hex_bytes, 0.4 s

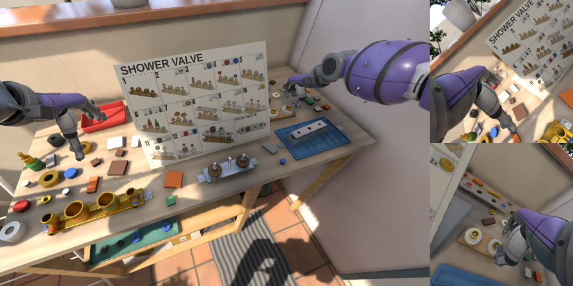R 279 428 532, -1 100 -1, -23 1 97, 17, tips 17 24 106, 17 70 108, 7 44 73, -10 40 65. L -285 311 272, 0 100 0, 0 0 -100, 96, tips 15 12 123, 21 -106 124, 4 -106 125, -13 -107 122. Base. Head 0 52. Camera 489, 0 78 62, 100 0 0

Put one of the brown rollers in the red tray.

7C47F98087FF7FC811D158008008008008008007F97FF810800800800800800800800800800000800800800800800800800800800800800800800800800800800
